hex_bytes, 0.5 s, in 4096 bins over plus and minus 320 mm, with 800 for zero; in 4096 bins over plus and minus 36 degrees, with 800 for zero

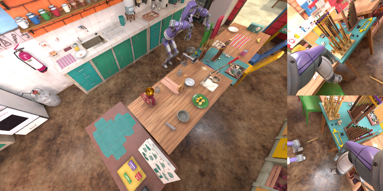R 695 1083 1660, -49 86 12, 84 50 -20, 14, tips 15 26 124, 15 68 125, 6 44 74, -10 40 66. L 1200 1169 2067, 0 100 0, -32 0 95, 50, tips 15 -14 124, 21 -78 125, 4 -79 125, -12 -79 122. Base. Camera 2131, -4 89 46, 100 5 0

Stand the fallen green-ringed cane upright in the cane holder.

800800800800800800D9E8008008008008008008008008008008008008EE7A0B247F9812C8C8A78017F3800800804800800800800800800800800800800
